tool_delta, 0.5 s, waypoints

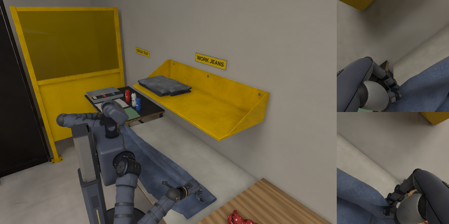R 163 970 900, 39 86 35, 64 -52 57, 0, tips 17 34 125, 22 49 125, 8 49 126, -13 47 121, -27 49 110. L -396 947 1639, 44 86 27, -72 52 -47, 0, tips 17 -41 124, 20 -55 127, 2 -47 125, -12 -47 122, -28 -49 109. Base. Camera 1832, 0 45 89, 100 -1 0

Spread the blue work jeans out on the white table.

R499494500500500500500t502531486i496482492m497490495r500500501l500501500 L498501500499499500500t501471486i500521491m502508496l500499500 B500500500
